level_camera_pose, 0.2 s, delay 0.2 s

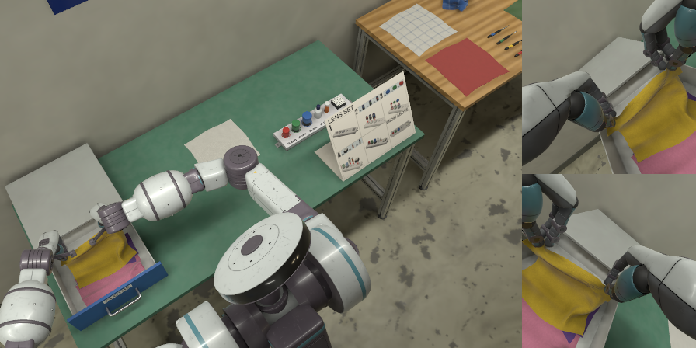R -626 1565 775, -1 100 3, -69 -2 73, 0, tips 23 62 150, 30 80 154, 6 55 152. L -779 1567 672, -2 100 3, 42 3 -91, 0, tips 20 -47 154, 30 -63 155, 6 -59 154. Base. Camera 1742, -4 85 53, 100 5 0
R344891444499600503431498573000t500500500i500500500m500500500 L305892418498600503542503409000t500500500i500500500m500500500 B500500500

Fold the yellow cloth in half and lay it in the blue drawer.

R340899448496600507431493572000t499508497i500494498m500499499 L302899422495600507543508410000t503476491i498514495m501504498
